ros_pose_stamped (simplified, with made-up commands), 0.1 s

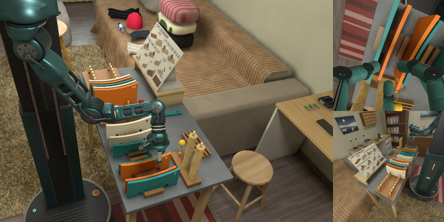R 297 404 1001, -1 0 -100, -99 17 1, 34, tips 0 -25 153, 22 13 152, -22 12 153. Base. Camera 1034 12 2014, -66 37 -66, 39 91 11
pose: {position: {x: 0.2965, y: 0.4039, z: 1.0010}, orientation: {x: 0.644, y: -0.765, z: -0.003, w: 0.003}}
gripper: {position: 0.0335}
thumb: {thumb_x: 0.0000, thumb_y: -0.0250, thumb_z: 0.1527}
index: {index_x: 0.0219, index_y: 0.0126, index_z: 0.1522}
middle: {middle_x: -0.0215, middle_y: 0.0124, middle_z: 0.1526}
base: {forward: 0.0000, left: 0.0000, turn_left: 0.000}

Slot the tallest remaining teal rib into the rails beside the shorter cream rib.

pose: {position: {x: 0.3041, y: 0.4011, z: 0.9582}, orientation: {x: 0.678, y: -0.735, z: -0.001, w: 0.000}}
gripper: {position: 0.0332}
thumb: {thumb_x: 0.0000, thumb_y: -0.0256, thumb_z: 0.1527}
index: {index_x: 0.0212, index_y: 0.0125, index_z: 0.1522}
middle: {middle_x: -0.0213, middle_y: 0.0122, middle_z: 0.1526}
base: {forward: -0.0001, left: 0.0000, turn_left: 0.001}
